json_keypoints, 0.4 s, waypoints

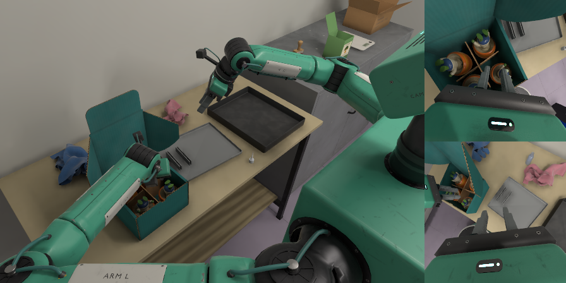R 640 -85 309, 34 33 -88, 65 -76 -3, 35. L 607 134 151, 34 -35 -87, -56 -82 11, 26. Base. Camera 31 467 906, 52 -52 -68, -68 -74 4
{"right": {"points": [599.4, -125.0, 414.8, 622.0, -64.4, 310.0, 658.2, -106.2, 308.2]}, "left": {"points": [566.4, 176.1, 255.9, 594.4, 114.8, 154.0, 620.4, 152.5, 148.9]}, "base": [0.0, 0.0, 0.000]}

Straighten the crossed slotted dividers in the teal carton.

{"right": {"points": [599.5, -125.3, 414.6, 622.0, -64.7, 309.8, 658.2, -106.5, 308.0]}, "left": {"points": [600.8, 178.1, 261.2, 608.0, 125.8, 151.4, 641.8, 150.0, 150.0]}}
